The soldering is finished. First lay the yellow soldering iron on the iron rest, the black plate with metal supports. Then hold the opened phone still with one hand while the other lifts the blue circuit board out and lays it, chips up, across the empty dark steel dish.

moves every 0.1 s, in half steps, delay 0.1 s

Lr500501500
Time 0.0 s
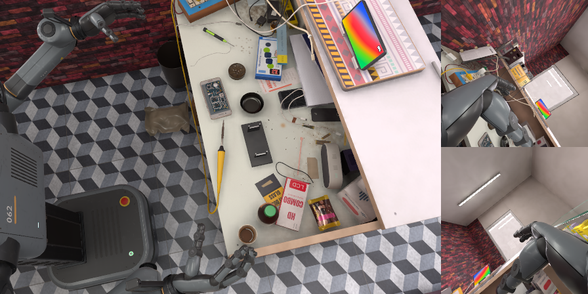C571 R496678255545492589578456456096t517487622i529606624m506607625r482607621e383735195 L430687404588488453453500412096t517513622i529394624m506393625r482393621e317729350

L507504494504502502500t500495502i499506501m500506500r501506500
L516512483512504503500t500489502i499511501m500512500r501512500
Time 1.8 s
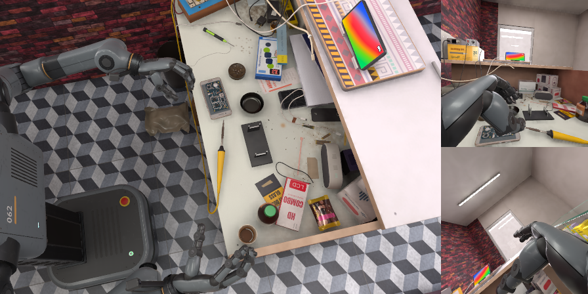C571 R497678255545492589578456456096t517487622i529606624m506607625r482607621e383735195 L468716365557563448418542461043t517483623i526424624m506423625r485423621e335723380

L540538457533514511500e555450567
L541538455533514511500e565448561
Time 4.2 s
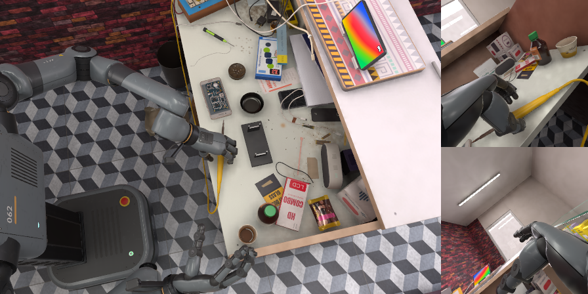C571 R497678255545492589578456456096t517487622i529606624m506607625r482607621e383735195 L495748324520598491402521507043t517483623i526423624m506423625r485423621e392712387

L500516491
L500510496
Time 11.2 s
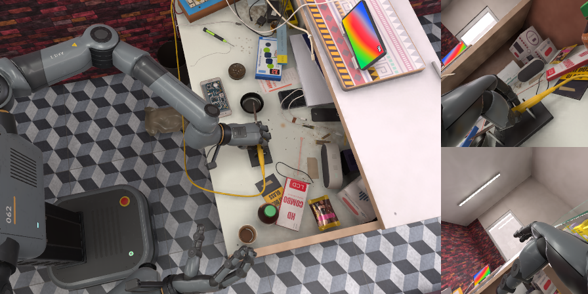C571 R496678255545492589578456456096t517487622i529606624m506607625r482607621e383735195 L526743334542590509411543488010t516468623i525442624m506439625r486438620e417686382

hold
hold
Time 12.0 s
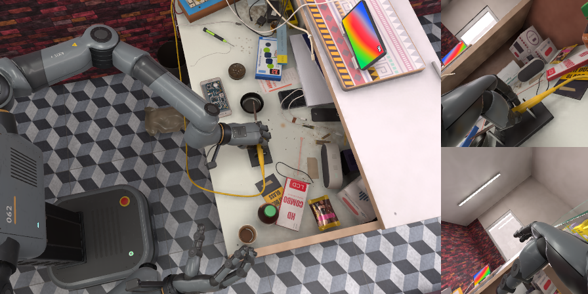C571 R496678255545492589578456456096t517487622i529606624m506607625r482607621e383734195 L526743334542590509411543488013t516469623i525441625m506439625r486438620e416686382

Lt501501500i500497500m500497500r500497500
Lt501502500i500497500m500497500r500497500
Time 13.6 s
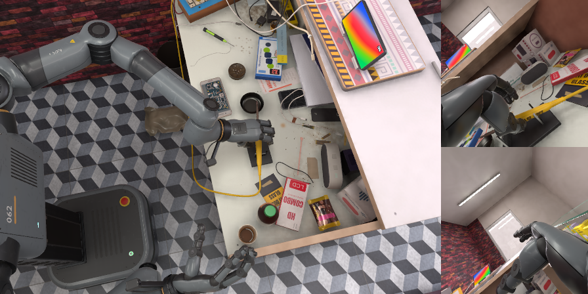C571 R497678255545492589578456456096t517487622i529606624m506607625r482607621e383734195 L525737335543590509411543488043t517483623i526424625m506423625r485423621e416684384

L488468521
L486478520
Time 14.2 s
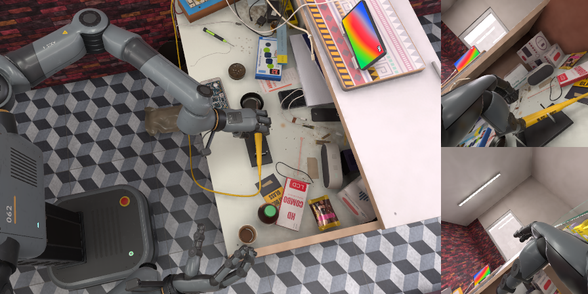C571 R496678255545492589578456456096t517487622i529606624m506607625r482607621e383734195 L522730339543590509411543488043t517483623i526424625m506423625r485423621e412679389

Lt500501500i500498500m500501499
Lt500507501i501491502m500510495r500506498
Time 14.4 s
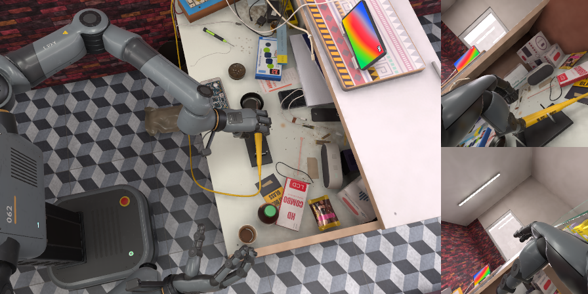C571 R497678255545492589578456456096t517487622i529606624m506607625r482607621e383734195 L522730339543590509411543488043t517483623i526424625m506423625r485423621e412679389

Lt500517501i502484502m500523481r502522488
Lt500525499i502477499m500530463r502533469
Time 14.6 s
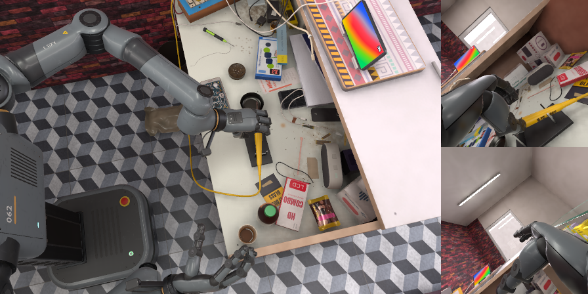C571 R496678255545492589578456456096t517487622i529606624m506607625r482607621e383734195 L522730339543590509411543487047t517487624i527418626m506429622r485426620e412679389

Lt500523497i502480497m500522459r502529454
Lm500510474r501516462
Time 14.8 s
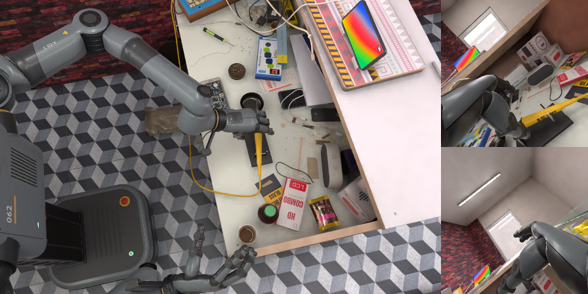C571 R496678255545492589578456456096t517487622i529606624m506607625r482607621e383734195 L522730339543590509411543487059t517503624i528404626m506451597r487451600e412679389

Lm500503489
Lm500501494
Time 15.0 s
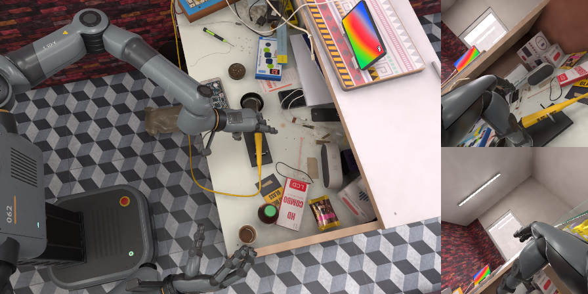C571 R496678255545492589578456456096t517487622i529606624m506607625r482607621e383734195 L522730339543590509411543487069t517512622i529396624m506456580r487460573e412679389

Lt500501500m500500495r500500495
R501500503t500502501i500498501m500498500r500498500 L499500502t500491502i499506502
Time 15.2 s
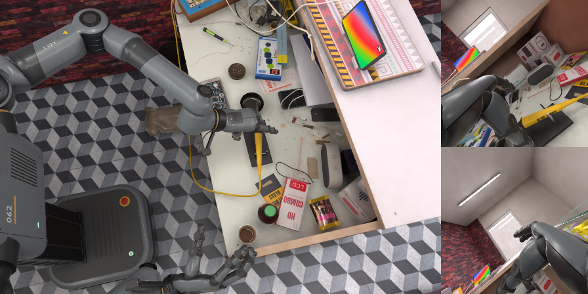C571 R496678255545492589578456456096t517487622i529606624m506607625r482607621e383734195 L522730339543590509411543487070t517513622i529395623m506457577r487460570e412679389

R500498520496500500500t500507502i499493501m500492500r501492500 L486500516496498505500t500485502i499513501
R500498542488498501500t500511501i499489501m500488500r501488500 L471502535490496508500t500483498i498516499
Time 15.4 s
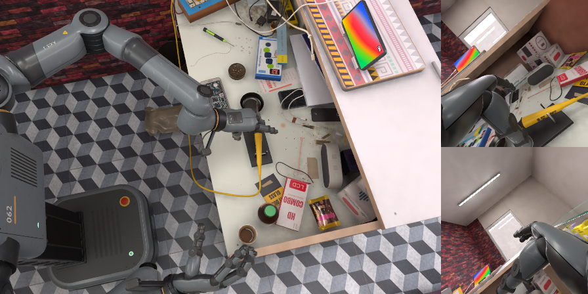C571 R497678255545492589579456456096t517488622i529605624m506606625r482606621e383735196 L522731340542590508411543487065t517509623i529398624m506456575r487460567e412679389

R500496566481498502500t500510501i499488500m500488500r501489500 L454502556483494512500t500487494i499512497
R500498586478496505500t500512500i499489500m500488500r501488500 L441504570477492516500t500489488i499510490
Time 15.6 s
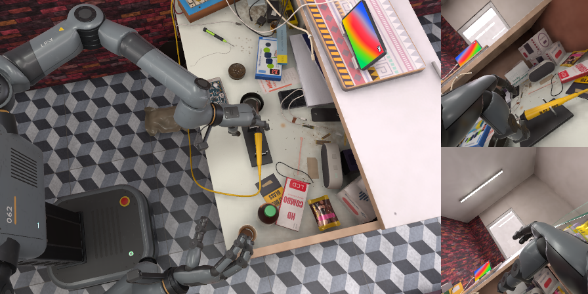C571 R497678261545497589579455459085t517496624i528597625m506598625r483597621e385734195 L518731344539592505409539484047t517497623i528410624m506456575r487460567e409678392

R500504595475496506500t500512500i499488500m500488500r501488500 L435508578475490517500t500495493i500505493
R503516594472496504500t500512500i499487500m500488500r501488500e570484492 L436510581474490519500t500497494i500504493
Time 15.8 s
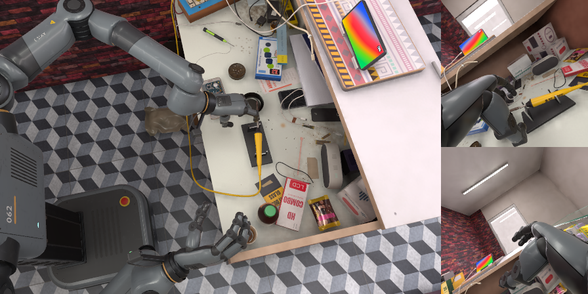C571 R497678271543505590581453464072t517502624i527590625m506591625r483591621e391734195 L511731352533594498408532477037t517490615i527416619m506456575r487460567e403676397

R503532589471496506500t500512500i499489500m500488500r501489500e566482495 L442518579476492520500t500499500i500501500
R502544582471496506500t500503500i500499500m500499500r500494500e556484502 L452526575476492518500t500493499i499506500m500500498r500499498
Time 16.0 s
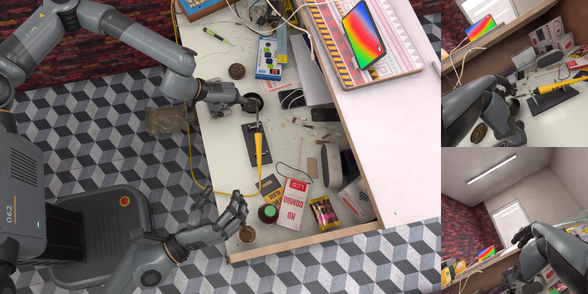C571 R497681282542516589582451471056t517509624i527582625m506583625r484583621e398732195 L504733361528596490407524471035t517489613i527418615m506456575r487460567e395673402

R503554580471496506500t500513499i500494500m500497500r500496500e550486510 L461534575476492518500t500499500i500501500m500500501r500499500
R503560580472496504500t500501500i500498500m500497500r500498500e551486515 L467540575476492518500t500495499i500505498m500500499r500500499
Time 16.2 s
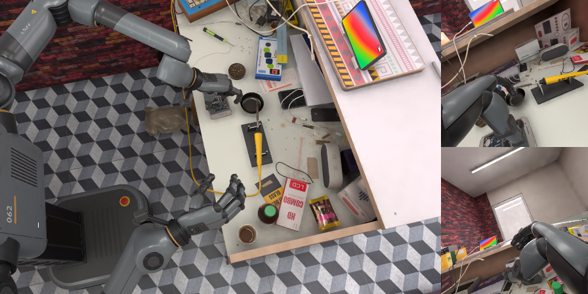C571 R497687291540527588583450477051t517513624i527580625m506581625r485579621e405731196 L499736368522596482407515467031t517486613i527420616m506456574r487460566e389671405

R503560579472494504500t500503500e551488519 L471542573479492517500t500493499i499508497m500500497r500500497
R502560578471494506500t500509499i500494499m500495499e552488526 L473540569480492515500t500491499i499509498r500500497
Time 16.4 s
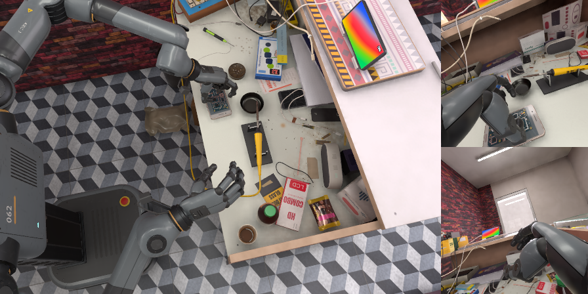C571 R498694300538537585585449484043t517518624i526577625m506578625r485578621e410729197 L495740376516595474407506463029t517485613i527422615m506456574r487460566e385670406

R502560578471496506500t500499500i500501500m500499500e553488533 L477534555484494510500t500505499i501495499m500500502r500500502
R502560578471496506500t500498500i500501500 L483524541488494508500m500500503
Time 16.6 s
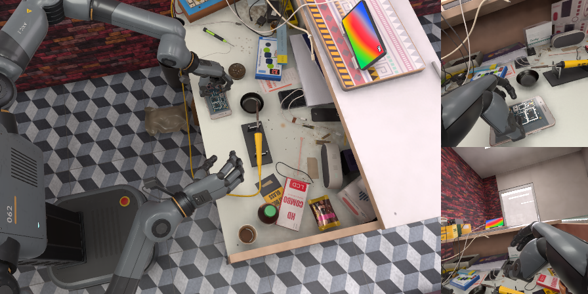C571 R498701308536547581586450491038t517521623i526574624m506576624r485577621e416728201 L492745383512594468408499460020t517479612i526428613m506456571r487459563e382671407

R502560578471496506500 L490514522r500500503
R503560580469496505500m500501500 L497504507
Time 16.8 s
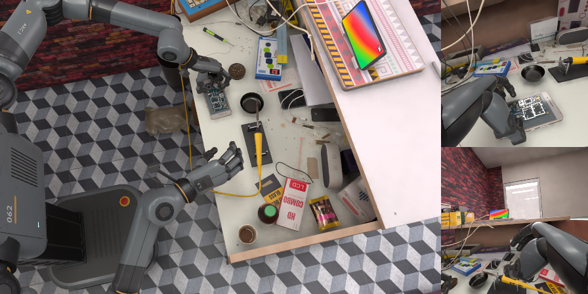C571 R498708317533556576587451498042t517518623i526576625m506576625r485577621e421727205 L490747387511593464409495459032t517486612i527420613m506456574r487460567e380673407

R503562580470494504500
R502562582472494504500e544480562 L500500500
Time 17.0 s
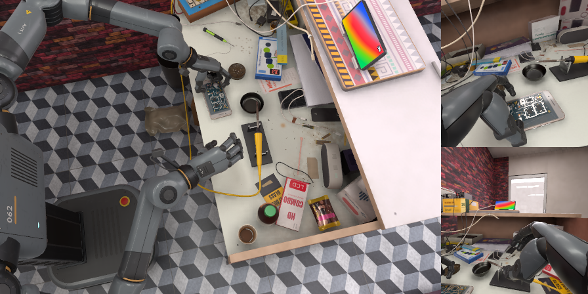C571 R498715325531565569588453505043t517517624i526577625m506577625r485577621e426726211 L490747387511593464409495459034t517488611i527419613m506456575r487460567e380673407

R503562580471496506500e542476568
R503560580471496506500e536476576
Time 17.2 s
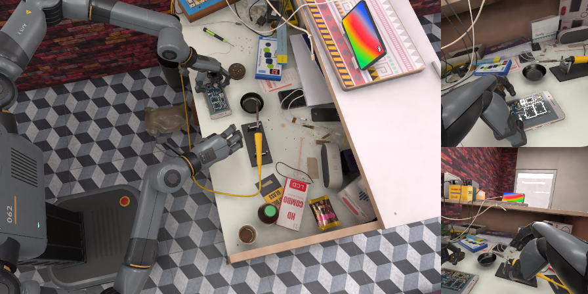C571 R499722334528573562589456511044t517517624i526577625m506577625r485577621e431724218 L490747387511593464409495459034t517488611i527419613m506456575r487460567e380673407

R502560582472496504500e526478582
R502558582473496505500e521476589
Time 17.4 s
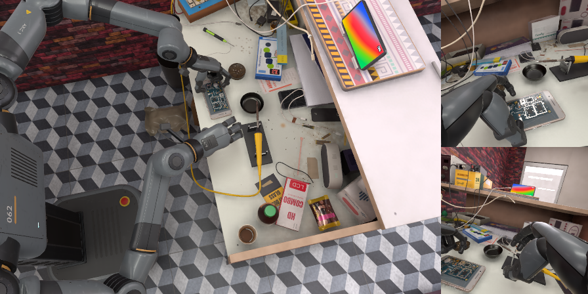C571 R499729343526580554590459517044t517517624i526577625m506577625r485577621e435721227 L490747387511593464409495459034t517488611i527419613m506456575r487460567e380673407

R502554582476496504500e514472590
R503548580479498503500e506468591
